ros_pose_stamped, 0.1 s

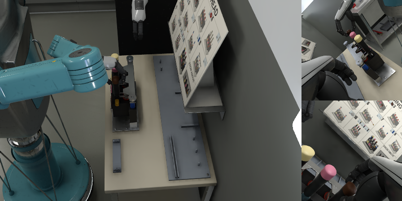R 410 -35 220, 30 -4 -95, 95 -9 31, 27, tips 15 25 125, 24 67 125, 6 67 125. L 508 226 218, 0 0 -100, 0 100 0, 42, tips 15 -18 124, 24 -75 126, 7 -75 125. Base. Camera 447 -846 1075, 7 64 -77, 100 -9 2
right_pose: {position: {x: 0.4096, y: -0.0353, z: 0.2203}, orientation: {x: 0.731, y: 0.665, z: 0.099, w: 0.119}}
right_gripper: {position: 0.0268}
right_thumb: {thumb_x: 0.0150, thumb_y: 0.0254, thumb_z: 0.1245}
right_index: {index_x: 0.0242, index_y: 0.0671, index_z: 0.1254}
right_middle: {middle_x: 0.0058, middle_y: 0.0673, middle_z: 0.1251}
left_pose: {position: {x: 0.5083, y: 0.2263, z: 0.2175}, orientation: {x: 0.002, y: 1.000, z: 0.000, w: 0.002}}
left_gripper: {position: 0.0419}
left_thumb: {thumb_x: 0.0155, thumb_y: -0.0184, thumb_z: 0.1242}
left_index: {index_x: 0.0241, index_y: -0.0753, index_z: 0.1256}
left_middle: {middle_x: 0.0067, middle_y: -0.0752, middle_z: 0.1249}
base: {forward: 0.0000, left: 0.0000, turn_left: 0.000}

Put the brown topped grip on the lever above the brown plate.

right_pose: {position: {x: 0.4097, y: -0.0352, z: 0.2205}, orientation: {x: 0.731, y: 0.665, z: 0.099, w: 0.119}}
right_gripper: {position: 0.0436}
right_thumb: {thumb_x: 0.0150, thumb_y: 0.0167, thumb_z: 0.1245}
right_index: {index_x: 0.0242, index_y: 0.0764, index_z: 0.1254}
right_middle: {middle_x: 0.0058, middle_y: 0.0759, middle_z: 0.1251}
left_pose: {position: {x: 0.5083, y: 0.2263, z: 0.2176}, orientation: {x: 0.002, y: 1.000, z: 0.000, w: 0.002}}
left_gripper: {position: 0.0420}
left_thumb: {thumb_x: 0.0153, thumb_y: -0.0185, thumb_z: 0.1242}
left_middle: {middle_x: 0.0067, middle_y: -0.0752, middle_z: 0.1250}
base: {forward: 0.0002, left: 0.0000, turn_left: 0.000}
